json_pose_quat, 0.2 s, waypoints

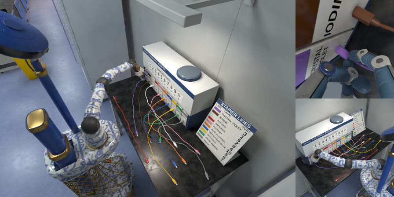R 661 434 904, 48 13 -87, -87 13 -47, 22, tips 0 28 102, 9 11 147, -8 12 146. Base. Camera 114 -739 1892, 31 64 -70, 88 -47 -3
{"arm": {"position": [0.661, 0.434, 0.904], "rotation": [0.228, -0.648, 0.717, -0.119], "gripper": 0.022, "thumb": [0.000, 0.028, 0.102], "index": [0.009, 0.011, 0.147], "middle": [-0.008, 0.012, 0.146]}, "base": [0.000, 0.000, 0.000]}

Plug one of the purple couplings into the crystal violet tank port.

{"arm": {"position": [0.666, 0.433, 0.903], "rotation": [0.233, -0.646, 0.717, -0.122], "gripper": 0.007, "index": [-0.007, 0.000, 0.137], "middle": [0.005, 0.001, 0.137]}}
